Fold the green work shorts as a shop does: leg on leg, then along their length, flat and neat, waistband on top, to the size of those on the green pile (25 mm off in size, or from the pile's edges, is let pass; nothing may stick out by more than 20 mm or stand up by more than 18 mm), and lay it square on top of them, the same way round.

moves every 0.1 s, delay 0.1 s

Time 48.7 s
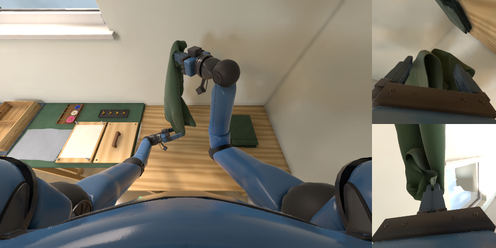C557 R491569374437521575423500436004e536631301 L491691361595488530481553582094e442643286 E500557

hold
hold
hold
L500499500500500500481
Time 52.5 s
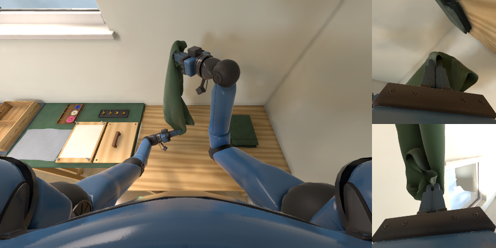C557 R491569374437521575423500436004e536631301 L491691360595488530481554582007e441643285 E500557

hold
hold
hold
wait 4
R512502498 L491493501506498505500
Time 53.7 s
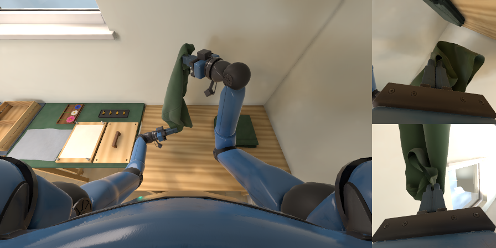C557 R500572373438522575423500436004e542633300 L483685361595496532471535589007e441647276 E500557

R525509498499500499500 L479483503515496511500
R524510499499500499500 L479483503515497511500
R524510499499500499500 L480482503515497511500
R524510498499501499500 L481482502515497512500
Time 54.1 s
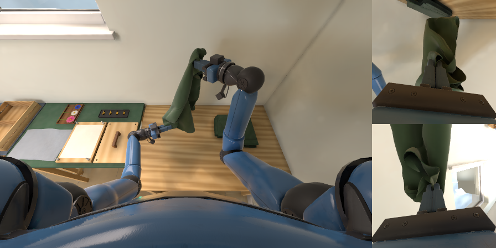C557 R511577373438525575423500436004e549635298 L474678363593505537462508592007e440649268 E500557

R523511497 L482482502514497512500
R522511497499500499500 L483481502514497511500
R521512498 L483481503515496511500
R520512498499500499500 L484481503515496511500
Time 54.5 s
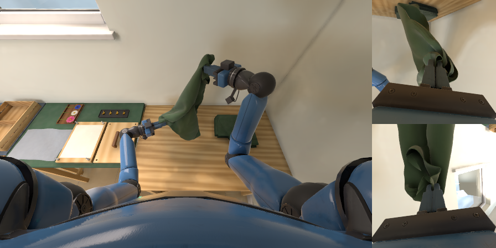C557 R521582372439527575422500437004e555638294 L466670364589513544459480589007e440650264 E500557

R519512498498500499500 L485481503515497511500
R518513498 L486481503515497511500
R517514499499501499500 L487481503515497511500
R516514499 L488480503515496512500
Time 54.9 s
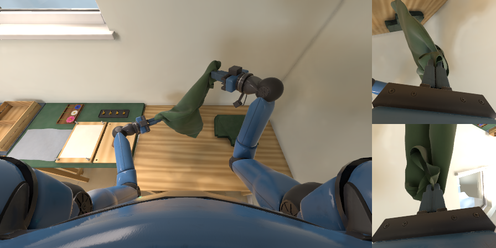C557 R530589371440530574422500437004e560641289 L459661365583517553461451578007e440651260 E500557

R515514498499500499500 L489479502515496512500
R514514498499500499500 L490479502515497511500
R513514498499501499500 L491480503515497511500
R511514499 L493479503515496511500
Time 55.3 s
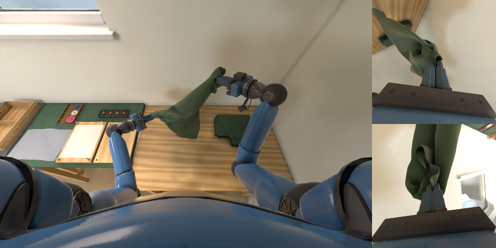C557 R536595371441532574422500438004e562643284 L454652367577519561468428562007e440651258 E500557

R510515499499500500500 L494479502515496511500
R509515499499500499500 L496478502515497511500
R508515499498500499500 L497478502514497512500
R507516498497501498500 L498479502510496512500
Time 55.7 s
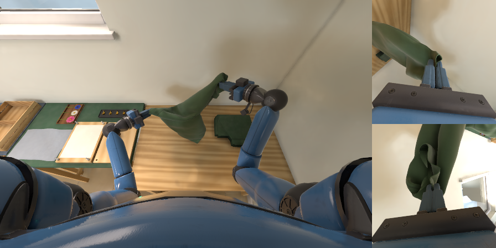C557 R540601371442534574421500438004e562645280 L453643368571518568478414545006e441651256 E500557

R506517498496501497500 L498479502506496512500
R505518499495500496500 L498479501504496512500
R505519499495500496500 L499479501503496513500
R506520499495501496500 L499479502504496513500
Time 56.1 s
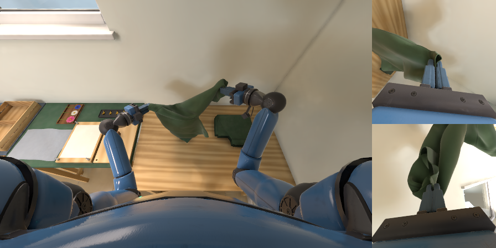C557 R543611370444542572421499439004e562646277 L452634368561526575495407536006e442651256 E500557

R506521499495501496500 L498479502504496513500
R505521498495501496500 L499479502504497512500
R505522498495501496500 L499478502504497512500
R505522498495500496500 L498478502504496513500
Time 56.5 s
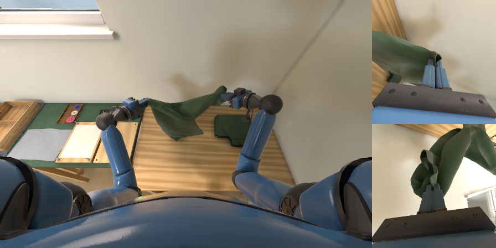C557 R545620370449551569420500440004e561647275 L451624370552532579512405530006e441651260 E500557

R505522498495500496500 L498478502504496513500
R505524499495501496500 L499477502503496512500
R504525499495501496500 L500477502503496512500
R503524498495501497500 L500477502504496513500
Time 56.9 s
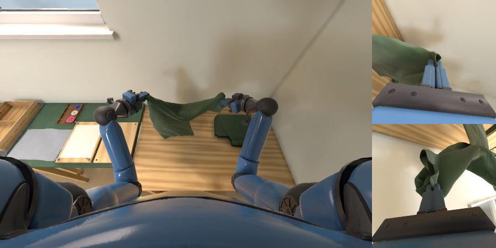C557 R547630370452558565419500441004e561647273 L451616371541537583526408527006e441650265 E500557

R503525498495501497500 L499477502504496513500
R503525498495500496500 L499476502504496513500
R504526498495500496500 L500476502504496513500
R503526499495501496500 L500475502504496513500
